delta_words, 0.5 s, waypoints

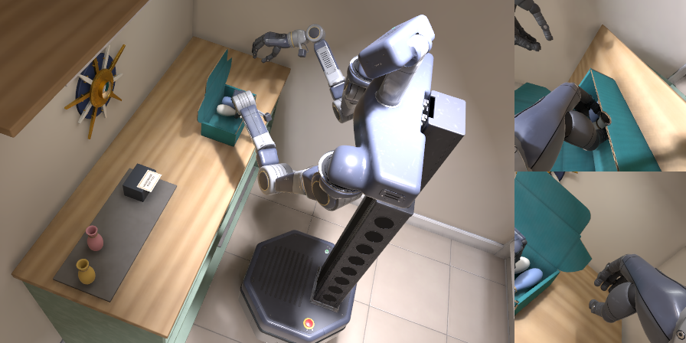R 165 1058 1395, -42 91 5, -90 -42 11, 24, tips 15 27 124, 21 66 125, 4 66 126, -12 67 122, -28 69 109. L 98 1195 1216, -26 95 19, -31 10 -94, 8, tips 17 -29 124, 17 -60 125, 7 -45 63, -10 -43 56, -22 -42 51. Base. Camera 1234, 11 78 61, 99 -14 0

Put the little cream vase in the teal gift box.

R left 1 near 1 open 1t500499500i500501500m500501500r500500500l500500500 L down 6 away 1 tipaway 0 close 8t501473490i503526488m500500500r500501500l501501501 B500500500
